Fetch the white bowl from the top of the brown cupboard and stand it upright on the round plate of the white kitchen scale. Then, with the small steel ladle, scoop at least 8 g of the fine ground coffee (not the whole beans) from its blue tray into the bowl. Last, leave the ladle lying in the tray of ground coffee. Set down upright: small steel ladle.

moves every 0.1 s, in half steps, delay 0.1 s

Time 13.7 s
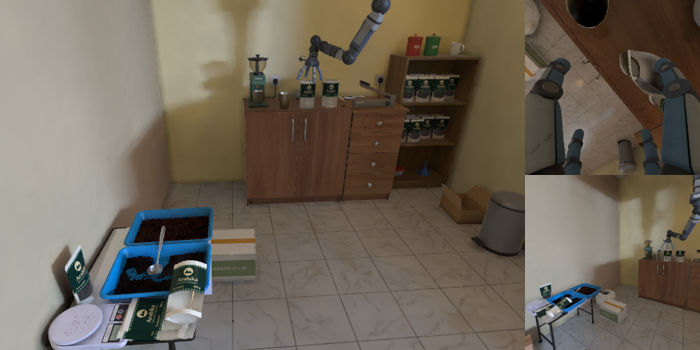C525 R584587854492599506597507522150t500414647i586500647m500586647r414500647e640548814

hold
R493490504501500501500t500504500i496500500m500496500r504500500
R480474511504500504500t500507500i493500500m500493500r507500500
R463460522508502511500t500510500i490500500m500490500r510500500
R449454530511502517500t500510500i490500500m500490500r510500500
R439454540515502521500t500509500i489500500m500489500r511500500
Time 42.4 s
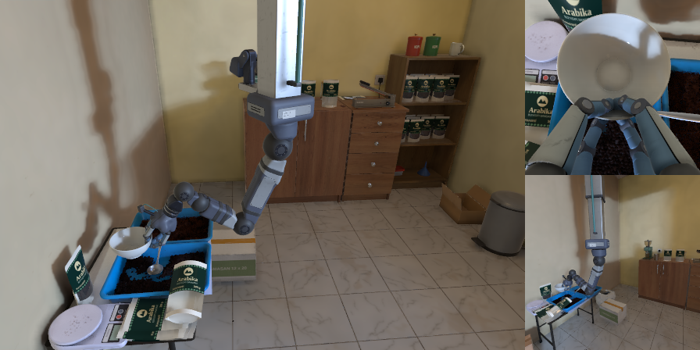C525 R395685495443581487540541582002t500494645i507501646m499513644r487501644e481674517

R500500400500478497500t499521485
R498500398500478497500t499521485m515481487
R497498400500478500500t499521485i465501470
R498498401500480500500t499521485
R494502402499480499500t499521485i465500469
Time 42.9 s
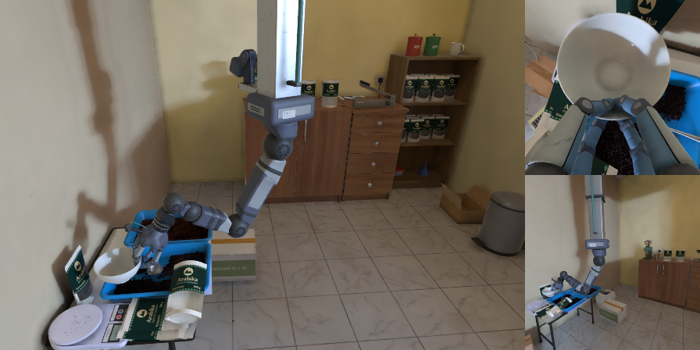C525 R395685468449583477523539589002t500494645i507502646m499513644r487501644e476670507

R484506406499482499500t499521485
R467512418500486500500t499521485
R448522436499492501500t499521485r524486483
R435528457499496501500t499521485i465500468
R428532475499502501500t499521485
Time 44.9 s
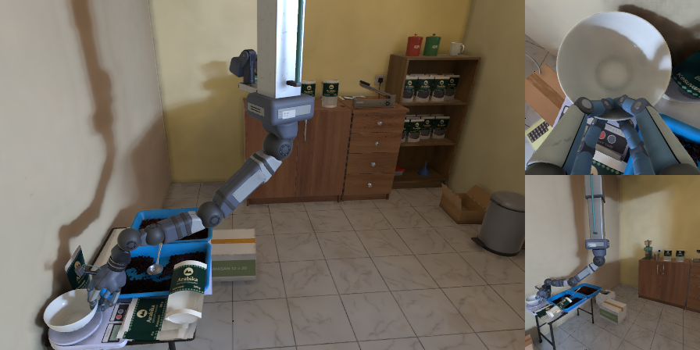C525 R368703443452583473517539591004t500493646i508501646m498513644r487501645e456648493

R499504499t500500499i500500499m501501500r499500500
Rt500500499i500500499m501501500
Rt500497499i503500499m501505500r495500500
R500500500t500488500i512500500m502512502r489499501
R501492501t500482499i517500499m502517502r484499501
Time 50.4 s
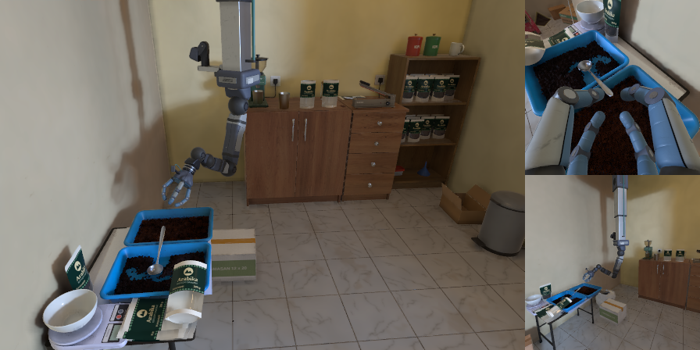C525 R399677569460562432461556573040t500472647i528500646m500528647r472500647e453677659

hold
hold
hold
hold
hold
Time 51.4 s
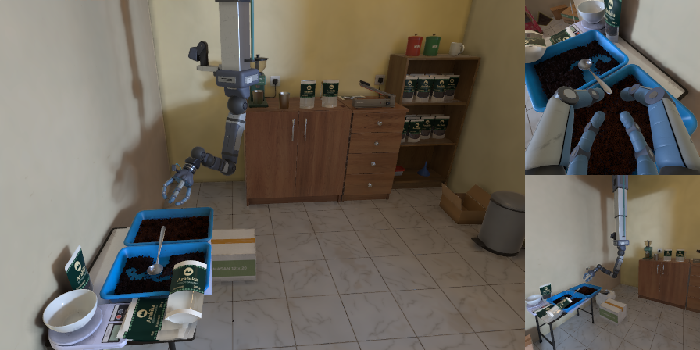C525 R399678569460560431458555572040t500472647i528500646m500528647r472500647e452677662

R494520494492486500500
R496520493493484498500
R496522490493482498500
R492526489490478498500
R486536486487474501500
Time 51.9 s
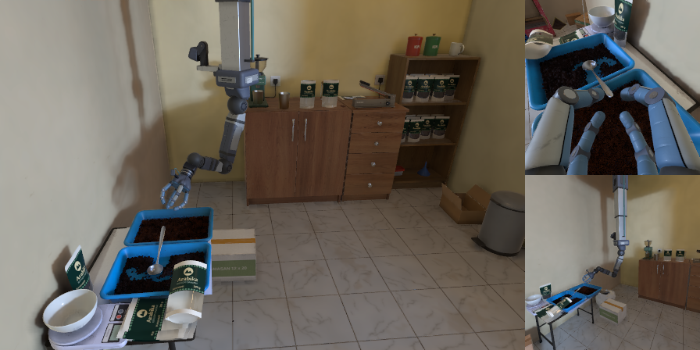C525 R397684567469554422449560562040t500472647i528500646m500528647r472500647e445677665

R480544483484472504500
R480546483483470505500
R480544480484470504500
R479544476484470504500
R483542472484472504500
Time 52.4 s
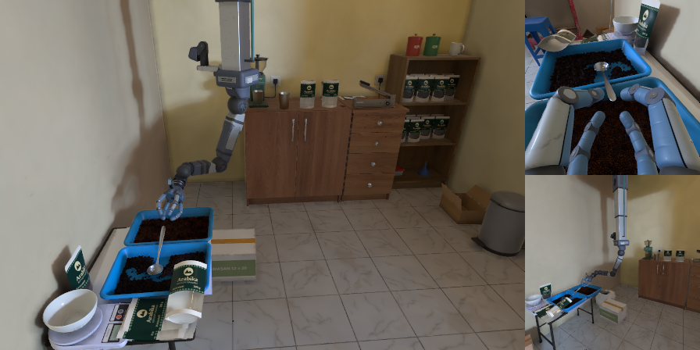C525 R393695561491542409433565536040t500472647i528500646m500528647r472500647e436673664

R491534467490480501500
R498526463497488500500
R503520460500490500500
R505516465500492500500
R502514473501494499500
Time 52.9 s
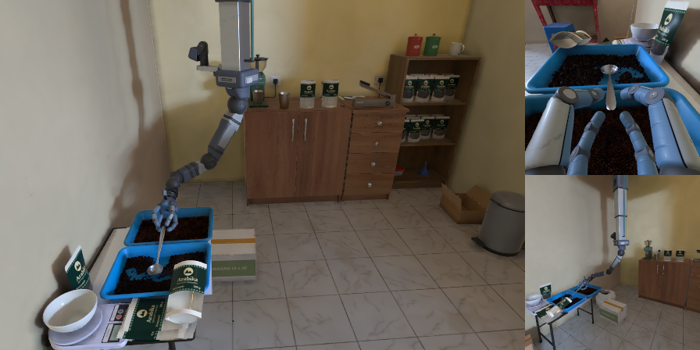C525 R392702552505535406428566521040t500472647i528500646m500528647r472500647e426665655

R500510480501496499500
R500504489
hold
hold
hold
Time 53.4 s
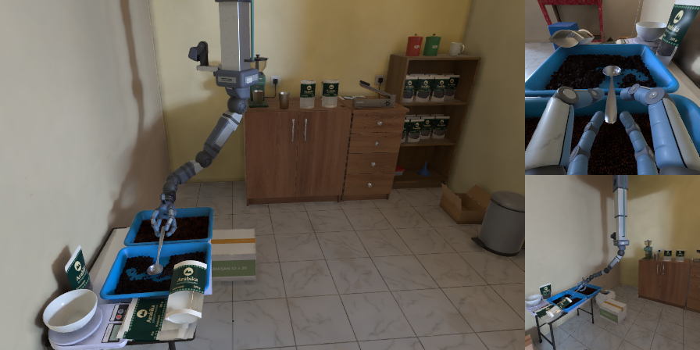C525 R392704548508535407428566519040t500472647i528500646m500528647r472500647e423662652

Rt500503500i499500501m500498500r503500500
Rt500505500i496500501m500495500r506500500
Rt500505500i496500500
Rt500505500i494500500m500495500r506500500
Rt500505500i494500500m500495500r506500500
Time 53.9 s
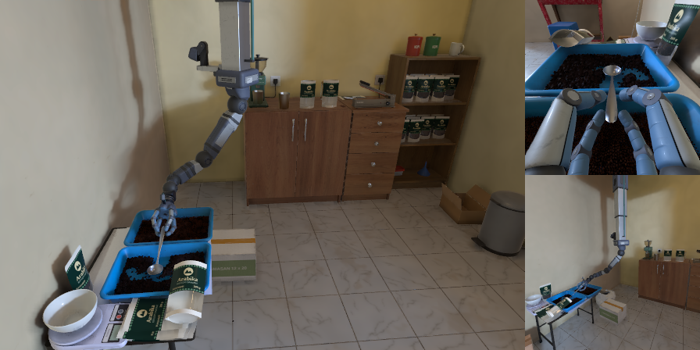C525 R392704548508536407428566519030t500477647i524500647m500524647r477500647e423662652

Rt500505500i495500500m500495500r506500500
Rt500505500i494500500m500495500r506500500
Rt500505500i494500500m500495500r506500500
Rt500505500i494500500m500495500r506500500
Rt500505500i494500500m500495500r506500500
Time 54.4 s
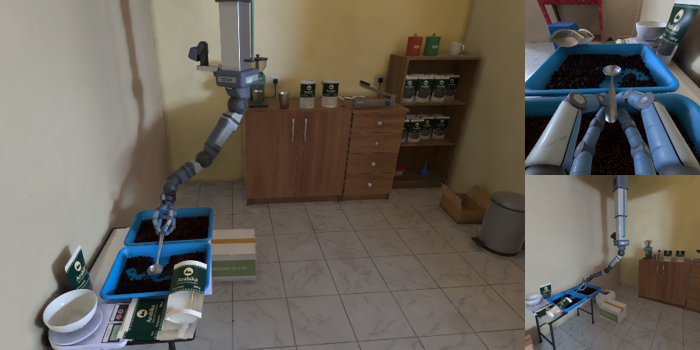C525 R392704548508536407428566519016t500485647i516500647m500517647r485500647e423662652

Rt500505500i494500500m500495500r506500500
Rt500505500i494500500m500494500r507500500
Rt500505500i494500499m500494500r507500499
Rt500500499i498500499m500494500r502500499
Rt500499499
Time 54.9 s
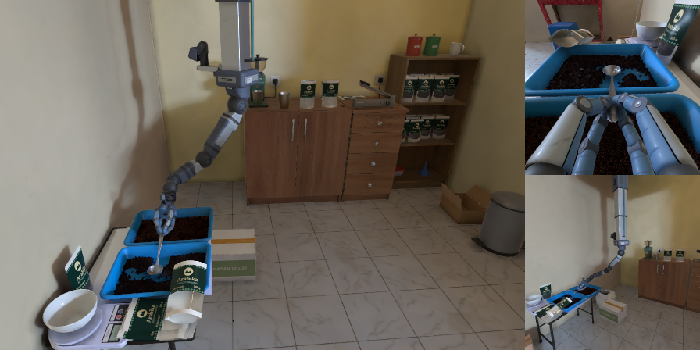C525 R392704548508535407428566519006t500489648i511500648m500511648r490501649e423662652

Rt500509495i487500493m500488493r515499492
Rt500519489i474501483m500476483r528500482
Rt500527483i464501473m500467473r538500471
R501496501500502500500i465501473m500466473r537499471
R503482503499506501500m500467473
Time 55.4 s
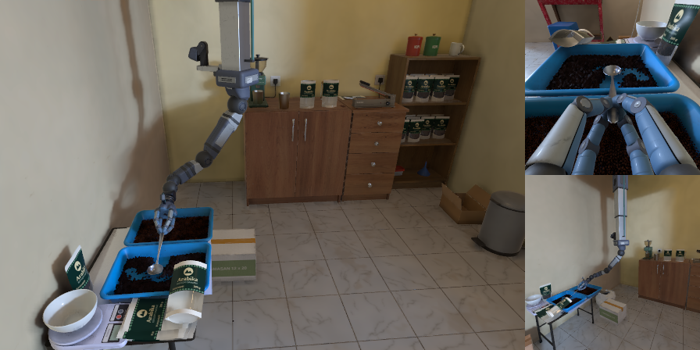C525 R392704548507536407428566520001t500492646i508499646m500509646r492501647e424663653

R507464507496512501500
R510446510493518501500
R514436517493524501500
R521438536496524507500
R526448558497522514500
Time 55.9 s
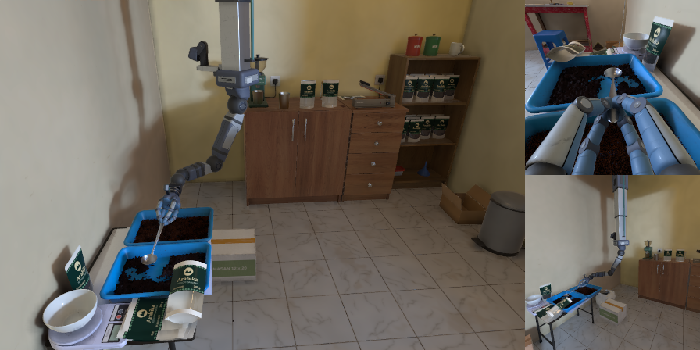C525 R395690553490532406430565530001t500492646i508499646m500509646r492501647e439674662

R532470581504518521500
R536486597508512526500
R534494601511510528500i466502474r536497472
R534496601512512530500
R534496601512512530500
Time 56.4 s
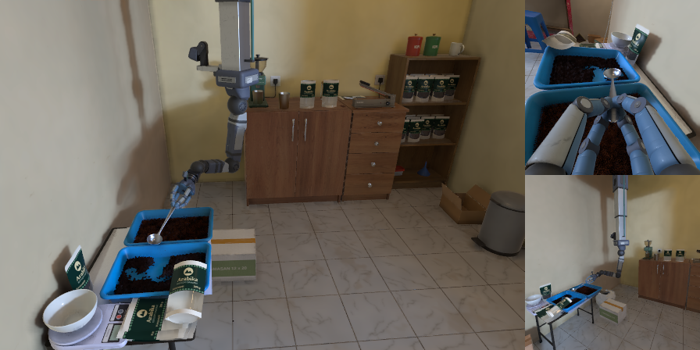C525 R403686578470535411422545544001t500492646i508499646m500509646r492501647e461682681

R537496601511510528500
R534496601511510528500
R534496601512512530500
R534496601512512530500
R531496595512512527500
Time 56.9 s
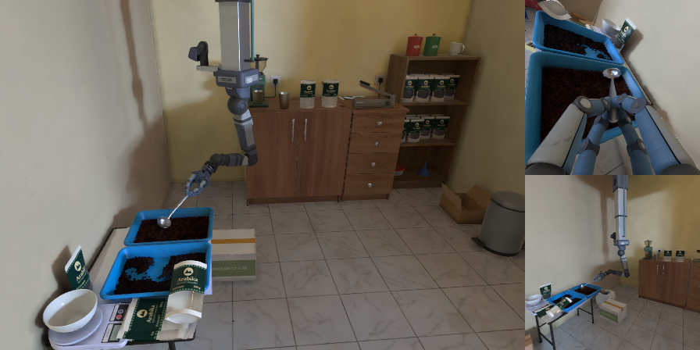C525 R413685606452535420419518556001t500492646i508499646m500509646r492501647e488677703

R523498578510510524500
R513498557507506518500m499466472r536496471e520466575
R504500530e504482541
hold
hold
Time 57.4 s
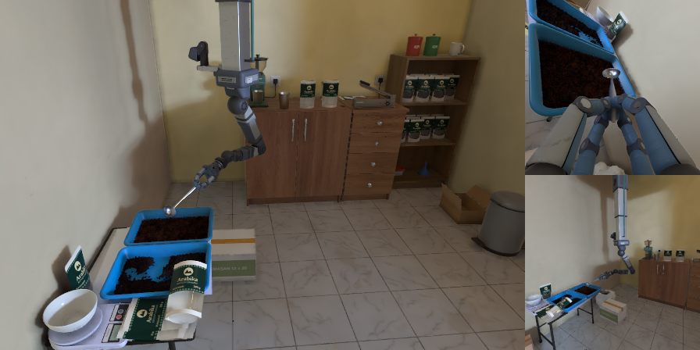C525 R417685619444533424421505561000t500492646i508499646m500508646r492501647e494670719

hold
R493504504507500504500
R486508505515500510500
R479510507522498512500
R474514508528496514500
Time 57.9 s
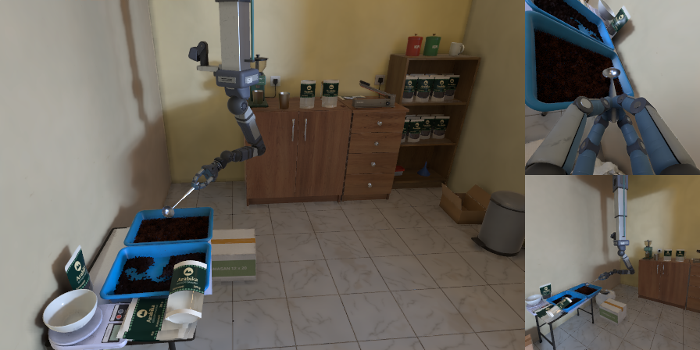C525 R414687620442537427421494560000t500492646i508499646m500508646r492501647e493671717

R473518507532494516500
R479522501531492515500i466503473r536495471
R490526490530486513500
R506526480527482510500
R527518465515478507500
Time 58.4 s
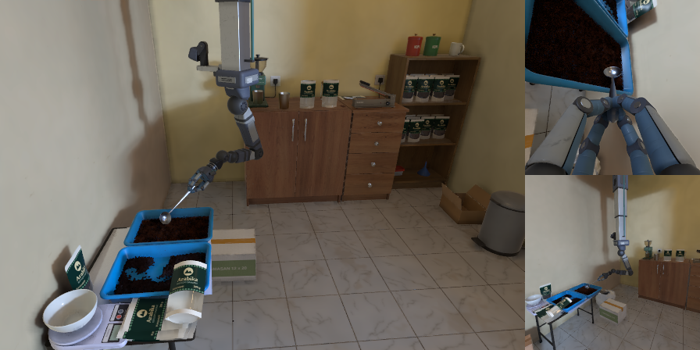C525 R411693619444549433417468546000t500492646i508499646m500508646r492501647e488675711

R543508452506476503500
R553502448501476499500
R554498444500474497500
R556498443499474499500
R557502444499476499500
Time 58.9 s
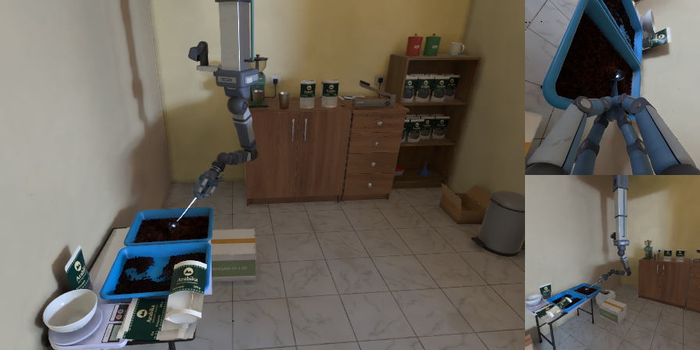C525 R424694605460550423409466525001t500492646i508499646m500508646r492501647e481677711

R554502450499480496500
R547502457496488490500
R533504474492500480500
R517504492489510474500
R508506500488514470500i467504474r536494472
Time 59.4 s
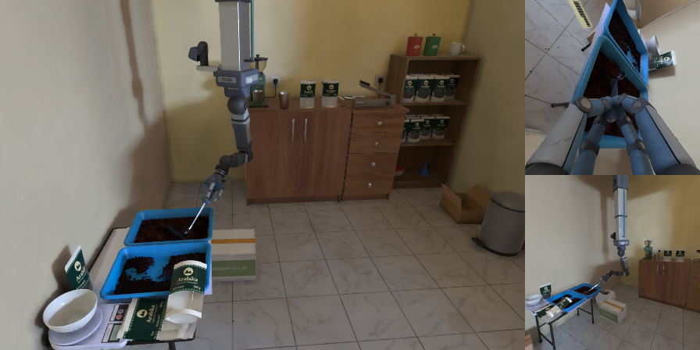C525 R434695596470549418405479522000t500492646i508499646m500508646r492501647e475678709

R507506502486516469500
R507506499488516470500
R508506500488514470500
R507506502488516470500
R507506502488516470500
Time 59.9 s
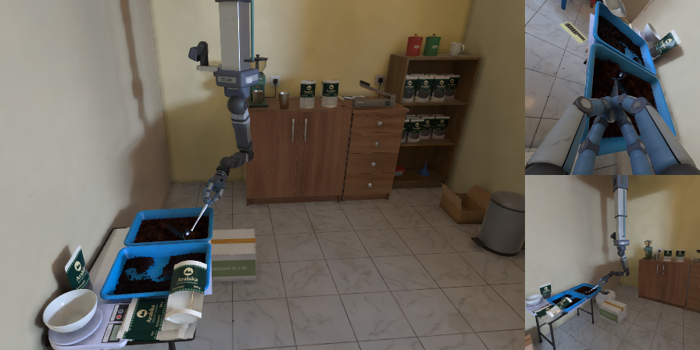C525 R436696596471548417408510538000t500492646i508499646m499508646r492501647e475678711

R506506500486514472500
R504506499486514472500
R506506500488516470500
R506506500488514470500
R504504501488514470500
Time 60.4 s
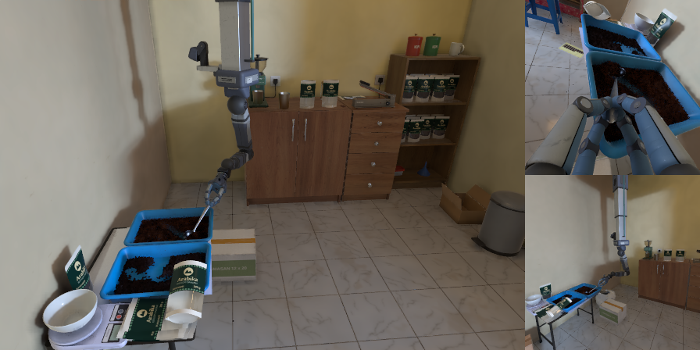C525 R437698596472545415421540547000t500492646i508499646m499508646r492501647e476677713

R506502503486514472500
R504484504483514474500
R504466507479514476500r536493471
R503452509476512476500
R501448510476510478500
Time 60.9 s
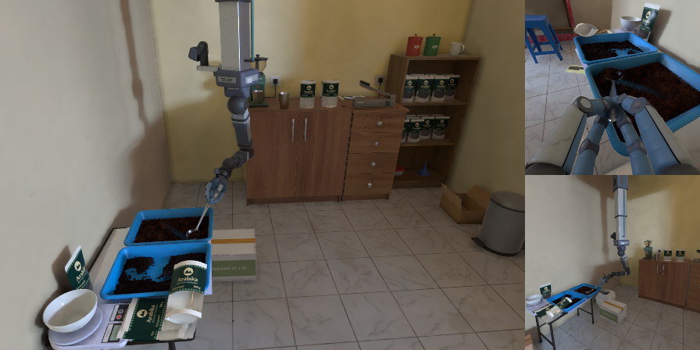C525 R438691598471537412441565547000t500492646i508499646m499508646r492501647e477676716

R500452508478510483500
R501464507485506487500
R499480504492504494500
R500494500496502499500
hold
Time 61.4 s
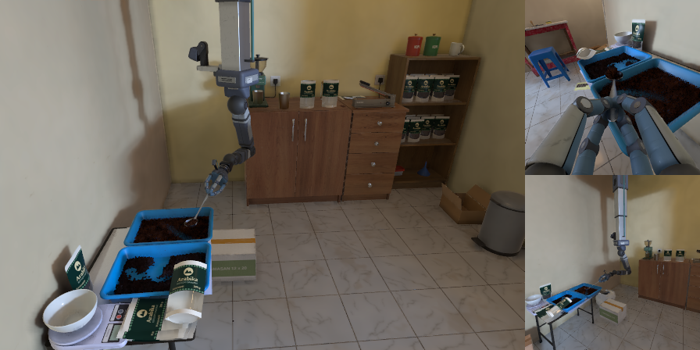C525 R438683599470530409450576541000t500492646i508499646m499508646r492501647e477674719

hold
hold
hold
hold
hold
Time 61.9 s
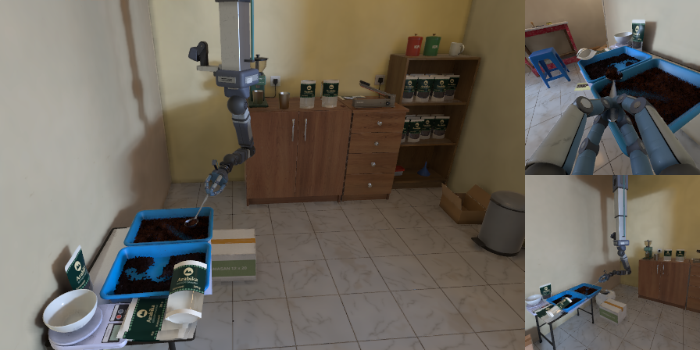C525 R438683599470530409450576541000t500492646i508499646m499508646r492501647e478674719

hold
hold
hold
hold
B499502499
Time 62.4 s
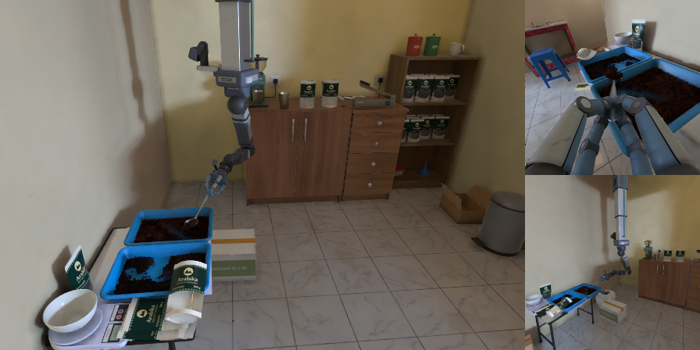C525 R438683599470530409450576541000t500492646i508499646m499508646r492501647e478674719

B493509494
B484520486
B476532478
B471541472
B468545469
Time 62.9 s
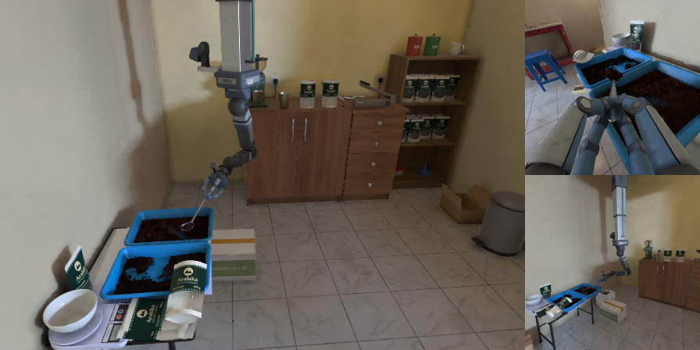C525 R435683586465529411453576544000t500492646i508499646m499508646r492501647e482674703

B468544470
B472538474
B479529480
B488517488
hold
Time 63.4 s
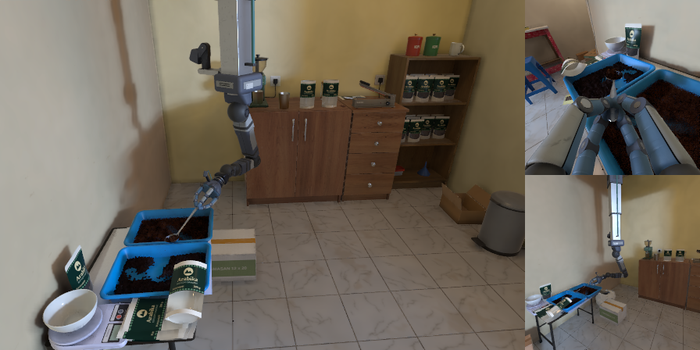C525 R429683565457529415457576548000t500492646i508499646m499508646r492501647e486674679

Rt499524483i467504475m501467473r536492471
hold
hold
hold
hold
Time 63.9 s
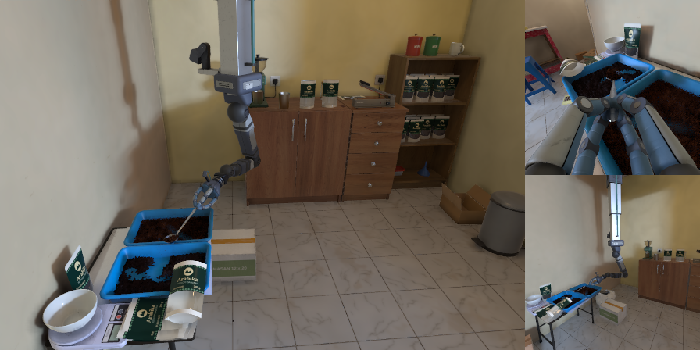C525 R429683566457529415457576548000t500492646i508499646m499508646r492500647e486674679

hold
R489496480
R477492456
R463488430499500501500t499524483
R456488417t499524483
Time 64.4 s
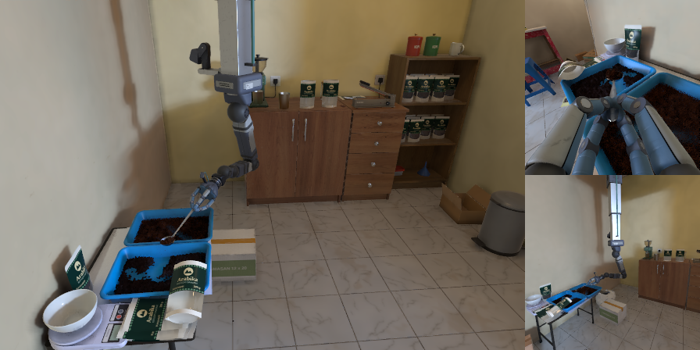C525 R425682558457529415457576548000t500492646i508499646m499508646r492500647e482678669

R454486413497500500500t499524483
R454484410t499524483
R454486410499500501500t499524483
R454486413499500501500t499524483
R454486413t499524483r536491470
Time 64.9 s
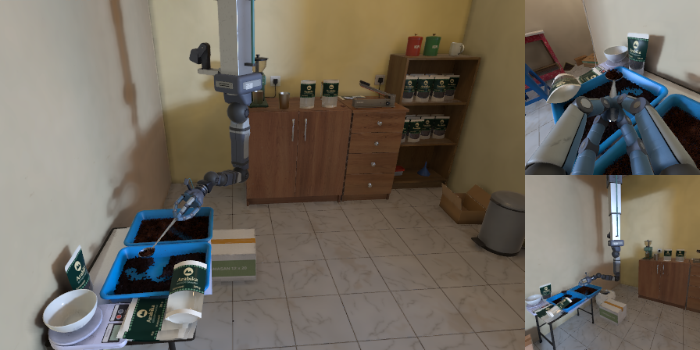C525 R412678533457528414456577547000t500492646i508499646m499508646r492500647e468682644

R454486413499500501500t499524483
R454484413497500503500t499524483
R454484413t499524483
R453486415t499524483
R452488413499500501500t499524483
